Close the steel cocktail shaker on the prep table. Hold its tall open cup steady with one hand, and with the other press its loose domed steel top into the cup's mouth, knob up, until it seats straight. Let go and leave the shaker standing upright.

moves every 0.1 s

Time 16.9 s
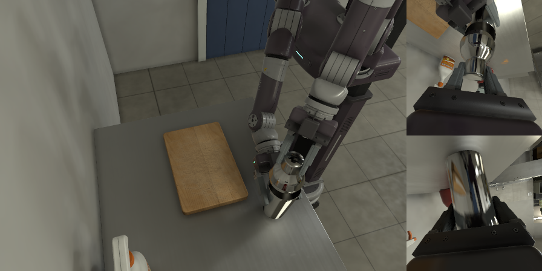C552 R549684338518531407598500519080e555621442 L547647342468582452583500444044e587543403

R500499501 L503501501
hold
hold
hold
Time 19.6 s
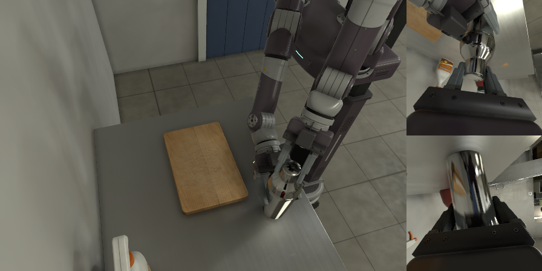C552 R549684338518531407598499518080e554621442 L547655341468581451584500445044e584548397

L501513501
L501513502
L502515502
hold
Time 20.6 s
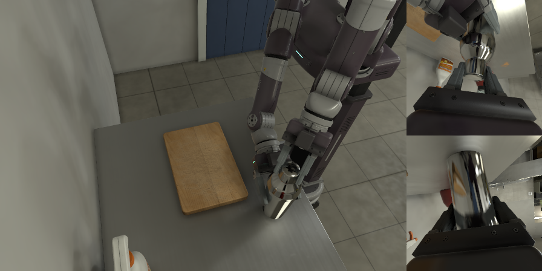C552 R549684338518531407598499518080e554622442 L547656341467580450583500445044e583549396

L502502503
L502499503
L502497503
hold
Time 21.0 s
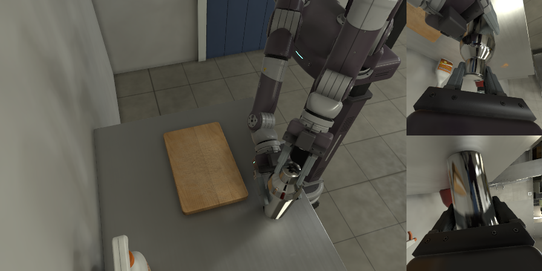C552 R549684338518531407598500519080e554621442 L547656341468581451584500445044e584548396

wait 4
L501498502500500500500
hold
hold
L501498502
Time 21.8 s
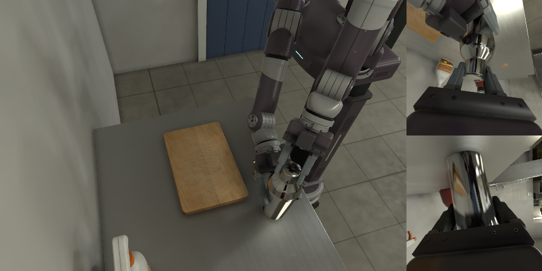C552 R549684338518531407598500519080e555621442 L547656341468581451583500445044e584548396

R501499502500500500514 L501499502500500500528
hold
hold
hold
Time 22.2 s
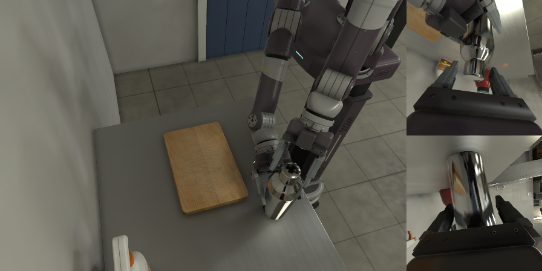C552 R549684338518531407598500519094e555621442 L547656341468581451583500445072e584548396

L500498501
R499498511 L503491506501500499500
R496497524 L507480513
R493493538 L512469520
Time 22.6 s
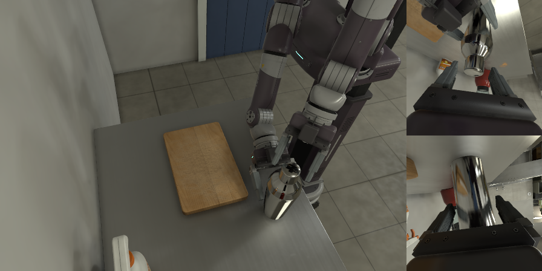C552 R548684344518531407598500519094e553617443 L549651344469582452583500445072e586545400

R492489548 L515461525
R492485548e492478508 L515461525e527479540
R493484541 L514465521
R496488526500500500500 L509478513
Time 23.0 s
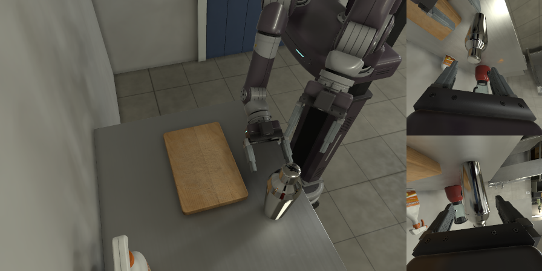C552 R545678362518531407598500519094e549603449 L555636353468582452583500445072e597537417

Re496490500 Le507497509
L500499501
R500500500
hold
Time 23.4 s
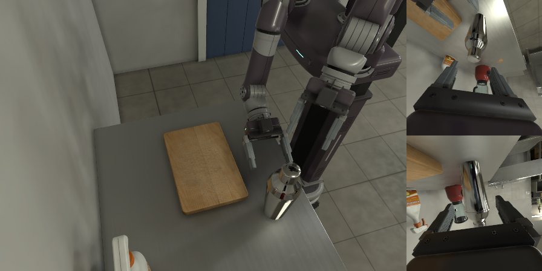C552 R545678362518531407598500519094e548601449 L555636353468582452583500445072e598536419

hold
hold
hold
hold
hold
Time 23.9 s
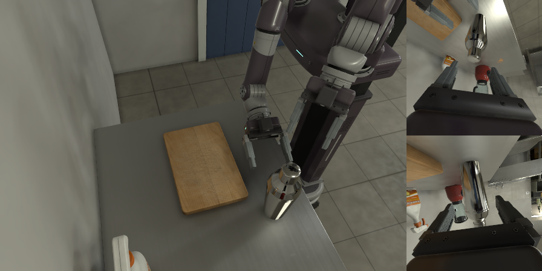C552 R545678363518531407598500519094e548600449 L555636353468582452583500445072e598536419

R500500501
hold
hold
hold
R501499501
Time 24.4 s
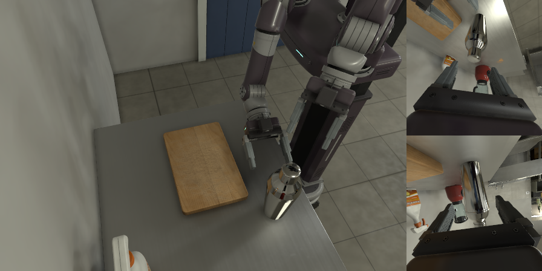C552 R545678363518531407598500519094e548601449 L555636353468582452583500445072e598536419

hold
hold
hold
hold
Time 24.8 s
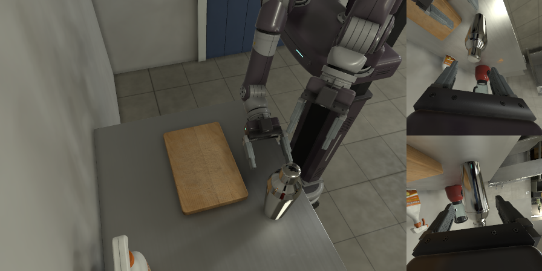C552 R545678363518531407598500519094e548601449 L555636353468582452583500445072e598536419

hold
hold
hold
hold
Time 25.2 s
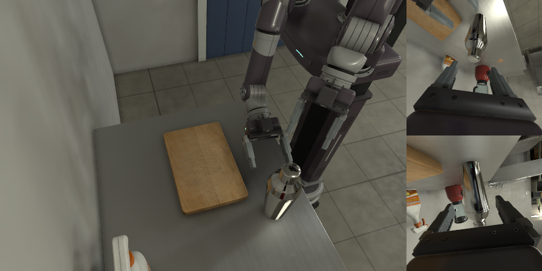C552 R545678363518531407598500519094e548601449 L555636353468582452583500445072e598536419

done
